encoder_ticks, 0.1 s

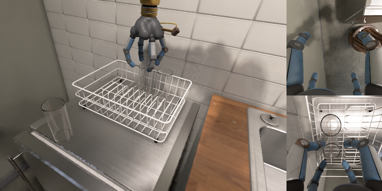R joints 60 78 -118 86 78 -61 -58, 661 -446 1046, 0 0 -100, 0 100 0, 88, tips 0 -53 179, 53 0 179, 0 54 179, -53 0 179. L joints -40 80 109 114 -73 -77 12, 571 373 1170, 0 0 -100, 0 -100 0, 195, tips 0 110 179, 110 0 179, 0 -110 179, -110 0 179. Torso joints 669. Camera 75 -241 1309, 77 -27 -58, -29 -95 7
2732,2937,704,3030,2934,1348,1393,88,0,-53,179,53,0,179,0,54,179,-53,0,179,1598,2960,3285,3346,1219,1168,2183,195,0,110,179,110,0,179,0,-110,179,-110,0,179,669

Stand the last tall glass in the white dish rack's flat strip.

2731,2955,703,3105,2918,1333,1465,88,0,-54,179,54,0,179,0,54,179,-54,0,179,1599,2960,3285,3345,1219,1169,2183,195,0,110,179,110,0,179,0,-110,179,-110,0,179,669
